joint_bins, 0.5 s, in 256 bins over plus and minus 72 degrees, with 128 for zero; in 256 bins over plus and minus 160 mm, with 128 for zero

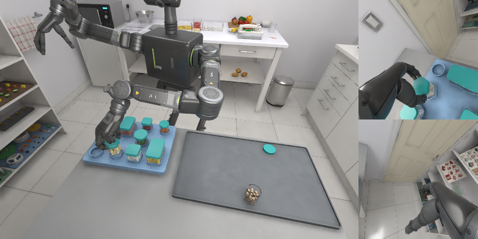R joints 120 64 -70 110 -98 111 -121, 413 -338 370, 0 0 -100, 94 -34 0, 96, tips 15 -12 123, 21 106 124, 4 106 125, -13 107 122, -28 104 102. L joints 86 27 -81 98 52 -78 63, 548 45 111, 0 0 -100, -99 15 0, 47, tips 15 -14 124, 23 -76 126, 6 -76 125, -10 -42 56, -22 -42 51. Torso joints 278. Base. Camera 832 528 644, -66 -39 -65, -51 86 0

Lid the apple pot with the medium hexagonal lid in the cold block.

128 128 128 128 128 128 128 255 128 128 128 128 128 128 128 128 128 128 128 128 128 128 128 127 129 128 129 127 128 128 85 128 128 128 128 128 128 128 128 128 128 128 128 128 128 128 128 128 128 128
